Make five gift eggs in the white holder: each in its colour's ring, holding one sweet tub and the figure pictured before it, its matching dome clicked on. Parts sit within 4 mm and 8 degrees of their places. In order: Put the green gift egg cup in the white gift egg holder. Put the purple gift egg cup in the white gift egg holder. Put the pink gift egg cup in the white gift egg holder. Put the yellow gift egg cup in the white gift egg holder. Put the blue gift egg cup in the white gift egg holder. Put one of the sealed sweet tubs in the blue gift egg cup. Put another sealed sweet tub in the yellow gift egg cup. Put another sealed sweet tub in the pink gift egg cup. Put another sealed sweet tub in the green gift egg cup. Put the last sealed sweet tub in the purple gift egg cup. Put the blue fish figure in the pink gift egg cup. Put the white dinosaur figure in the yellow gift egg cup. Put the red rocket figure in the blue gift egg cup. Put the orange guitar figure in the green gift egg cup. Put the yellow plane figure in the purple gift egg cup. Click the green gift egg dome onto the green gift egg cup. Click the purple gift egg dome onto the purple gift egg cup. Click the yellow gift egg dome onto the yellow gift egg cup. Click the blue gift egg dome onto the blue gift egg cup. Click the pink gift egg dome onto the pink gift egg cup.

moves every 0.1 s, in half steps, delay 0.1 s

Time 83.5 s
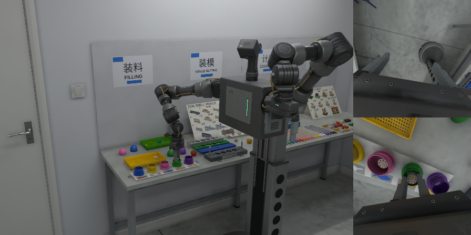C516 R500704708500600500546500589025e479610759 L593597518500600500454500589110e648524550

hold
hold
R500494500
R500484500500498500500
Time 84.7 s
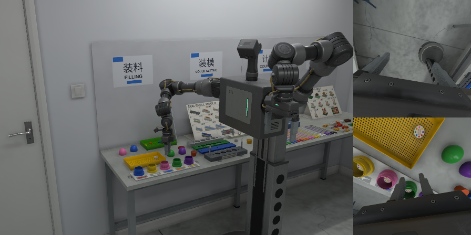C516 R481699724500600500525500597035e488602778 L593597518500600500454500589110e648523549

R426522563500474500500e518496527
R436526553500476502500
R454528538500482502500
R474526523500488502500
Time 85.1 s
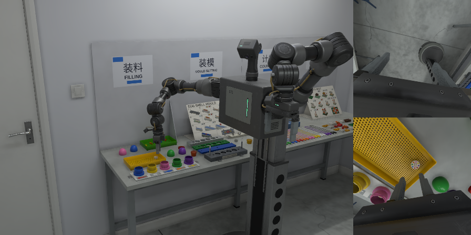C516 R467704736500600500508500600035e491602782 L593597518500600500454500589110e648524550

R489518510500494500500
hold
hold
hold
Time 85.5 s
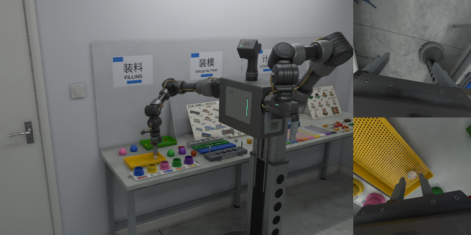C516 R465707738500600500504500600035e491603781 L593597518500600500454500589110e648524550

hold
R502508500
R502518500
R502526499
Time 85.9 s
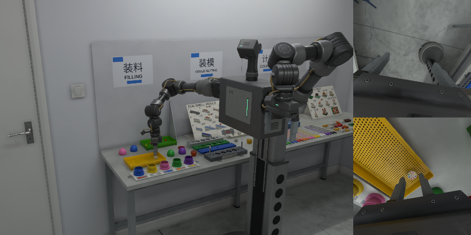C516 R465708738500600500504500600035e490604781 L593597518500600500454500589110e648524550

R502530499
R502524500
R502516500
R500506500
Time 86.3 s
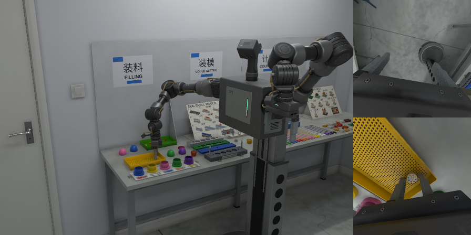C516 R466713738500600500504500600035e490606780 L593597518500600500454500589110e648524550

R500502500
hold
hold
R500500500500500500488
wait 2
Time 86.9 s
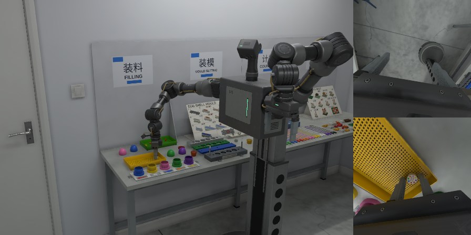C516 R466713738500600500504500600027e490606780 L593597518500600500454500589110e648524550

hold
R500494500
R500482500502500500500
R500464500
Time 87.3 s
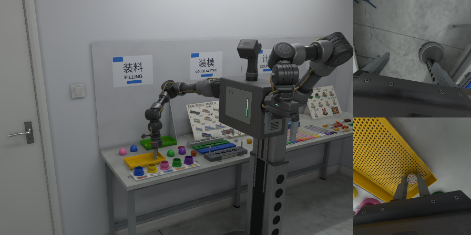C516 R466712738500600500504500600025e490606780 L593597518500600500454500589110e648524550

R500446500
R506444493500494500500
R515458481500488500500
R526476461500478500500
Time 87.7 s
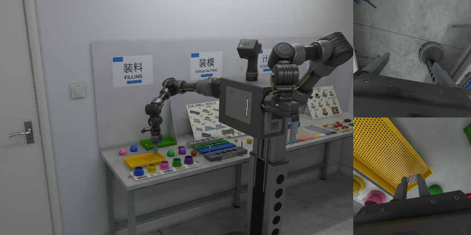C516 R467702736500600500501500600025e491602782 L593597518500600500454500589110e648524550

R538484445500470500500
R543488432500462500500e472496461
R548488427500460500500
R550490428500460500500
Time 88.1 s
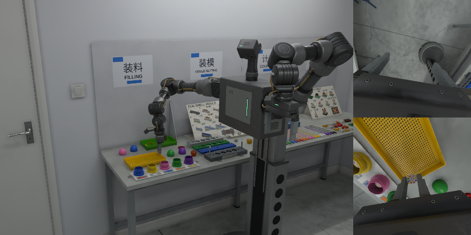C516 R475699724499600500477499597025e486601776 L593597518500600500454500589110e648524550

R552492428500460498500
R550494428500460498500
R548496429500462498500
R544498434500464500500
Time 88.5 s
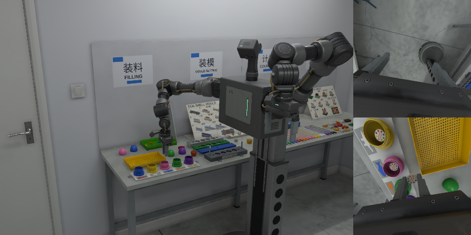C516 R485698710500600501452499588025e480602764 L593597518500600500454500589110e648524550

R540500442500468500500e473502432
R531504456500476500500
R519506472498484500500
R510508486
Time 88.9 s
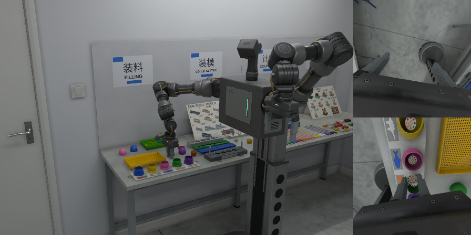C516 R491699701499600501437499578025e476603753 L593597518500600500454500589110e648523549

hold
R500502500
hold
hold
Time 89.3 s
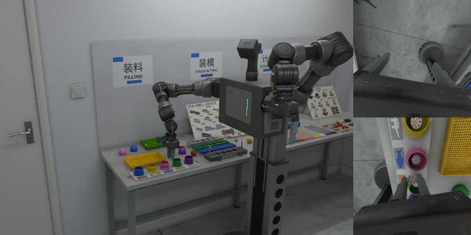C516 R491699700500600500437500577025e476604752 L593597518500600500454500589110e648523549

B499500500
B491500498
B476500495
B460500492
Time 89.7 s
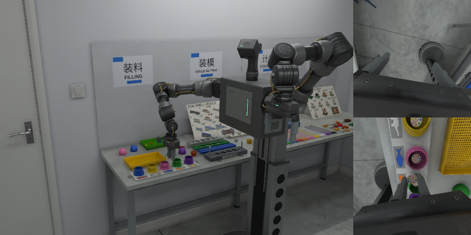C516 R494700702500600500437500578025e480604755 L594598519501600501454500589110e651523551

B450500490
B448501490
B454501490
B466500494
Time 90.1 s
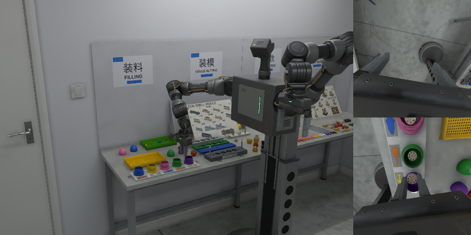C516 R516699717499600500440500580025e502604769 L612597531499600500457500590110e666523559

B482500498
hold
hold
hold
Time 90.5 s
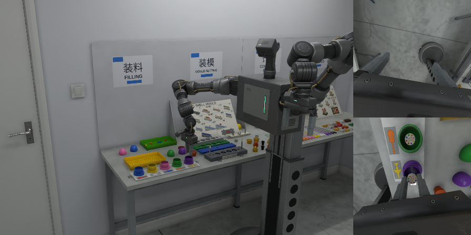C516 R519700718500600500440500580025e506604771 L613598532500600500457500590110e670524561

hold
hold
hold
hold
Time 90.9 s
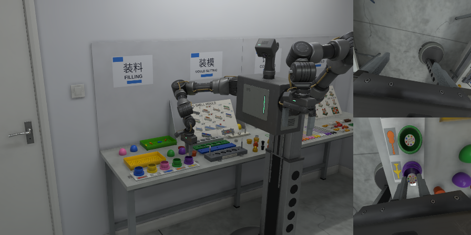C516 R520699718499600500440500580025e506604771 L614597532500600500457500590110e670523561

hold
hold
hold
R502508500
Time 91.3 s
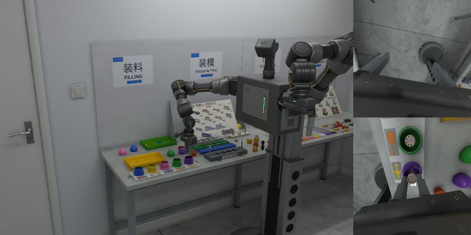C516 R519699718500600500440500580025e506604771 L613597532500600500457500590110e670523561

R502518500
R502524500
R500520500
R500512500
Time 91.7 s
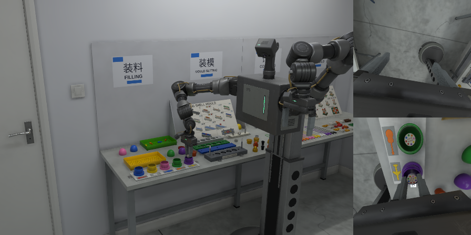C516 R519703718500600500440500580025e506607771 L613597532500600500457500590110e670523561

hold
hold
hold
hold
R500500500500500500506
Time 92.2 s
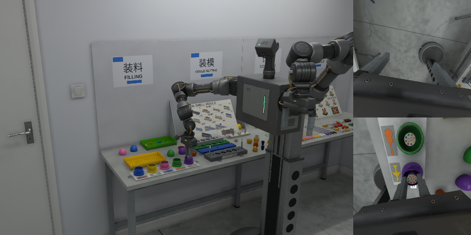C516 R519704718500600500440500580025e506607771 L613597532500600500457500590110e670523561

hold
hold
hold
hold
hold
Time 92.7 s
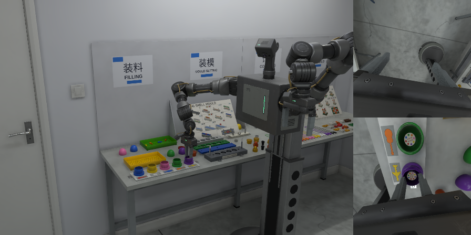C516 R520704718500600500440500580031e506607771 L613597532500600500457500590110e670523561

R500494502
R500484502500498500500
R494472515500492500500
R487466538500484500500
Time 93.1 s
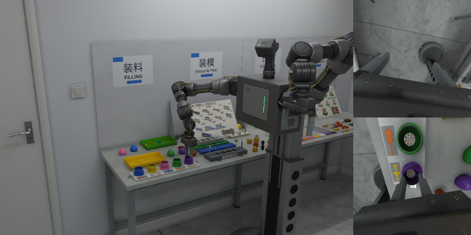C516 R519702718500600500439500579031e506605772 L613597532500600500457500590110e670523561

R476468566500476500500
R471476590500470500500
R465486605500468500500
R464492611500466500500
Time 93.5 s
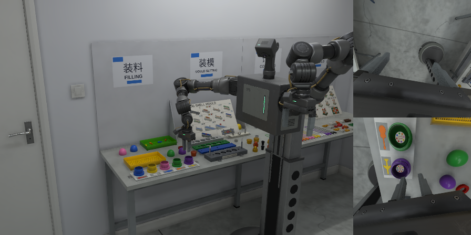C516 R515696732500600500427500568031e514601789 L613597532500600500457500590110e670524561

R464496611500464500500e564482587
R463498606500464500500
R463500606500464500500
R464502609500464500500
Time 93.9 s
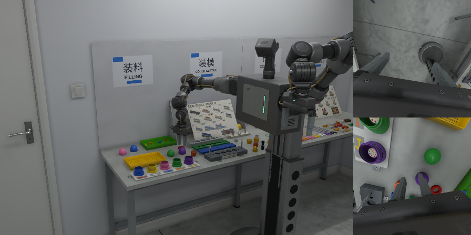C516 R507696753500600499413500549031e527598806 L613597532500600500457500590110e670523561

R464506611500464500500
R462510608502464500500
R462512608502464500500
R463512604502464500500
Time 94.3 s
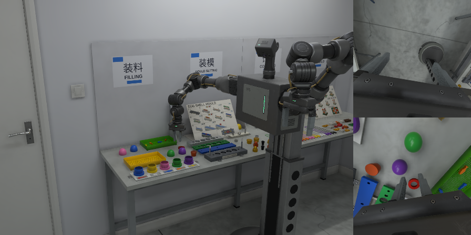C516 R500697775500600500404500526031e536598814 L613597532500600500457500590110e670523561

R463516606500464500500
R465520605500464500500
R468526599500468502500
R470530583501472502500
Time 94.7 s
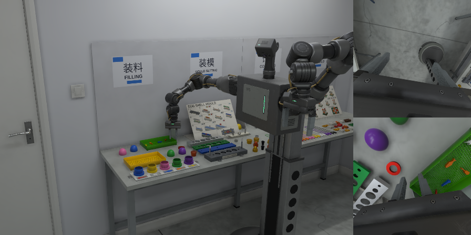C516 R492700795501600499400501503031e539598816 L613597532500600500457500590110e670523561

R480530559502478500500
R488528532502484500500
R495520513
R500508502500496502500
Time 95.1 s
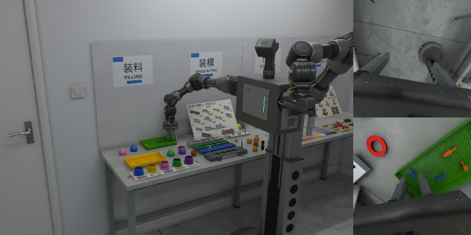C516 R489706806500600500401500489031e537600815 L613597532500600500457500590110e670523561

hold
R500500500500500500500
hold
R500500500
